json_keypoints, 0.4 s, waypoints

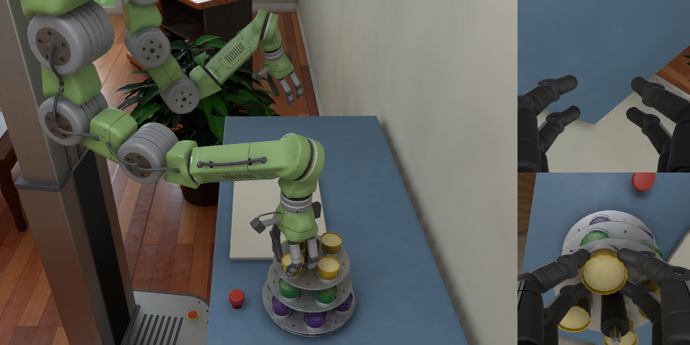R 500 -290 159, 0 0 -100, -51 86 0, 26, tips 19 -21 146, 18 21 146, -18 21 146, -18 -20 146. L 437 431 172, 27 22 -94, -62 78 0, 54, tips 19 35 146, 18 -35 147, -18 -34 146, -18 34 146. Base. Camera 519 -1054 919, -9 81 -58, 99 12 0
{"right": {"points": [499.7, -290.1, 278.7, 511.8, -309.9, 158.8, 488.3, -270.4, 158.7], "thumb": [18.6, -20.7, 145.9], "index": [18.4, 21.3, 146.0], "middle": [-18.4, 21.0, 145.8], "ring": [-18.4, -20.0, 146.1]}, "left": {"points": [404.4, 405.2, 284.9, 413.8, 459.9, 172.3, 459.7, 402.2, 172.2], "thumb": [18.5, 34.9, 146.3], "index": [18.4, -34.8, 146.7], "middle": [-18.4, -33.8, 146.2], "ring": [-18.4, 33.9, 146.3]}, "base": [0.0, 0.0, 0.000]}

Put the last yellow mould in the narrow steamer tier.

{"right": {"points": [499.9, -289.6, 277.3, 512.5, -310.5, 157.3, 487.7, -269.0, 157.2], "thumb": [18.7, -22.5, 146.1], "index": [18.4, 23.2, 146.3], "middle": [-18.4, 22.7, 146.0], "ring": [-18.4, -20.5, 146.6]}, "left": {"points": [404.6, 405.6, 284.7, 414.0, 460.2, 172.0, 459.8, 402.5, 172.0], "thumb": [18.5, 34.7, 146.3], "index": [18.4, -34.2, 146.6], "middle": [-18.4, -34.1, 146.2], "ring": [-18.4, 34.0, 146.3]}}
